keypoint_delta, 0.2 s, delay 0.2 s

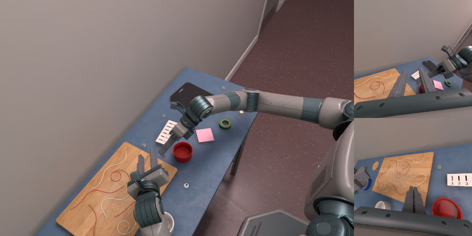R -76 923 610, -60 77 -24, 36 52 78, 2. L -123 816 523, -13 33 93, 85 -45 28, 38. Base. Camera 1049, -1 76 65, 100 2 0

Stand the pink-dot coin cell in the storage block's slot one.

R493524549495510573493496570 L481482609470529491479529471 B500500500
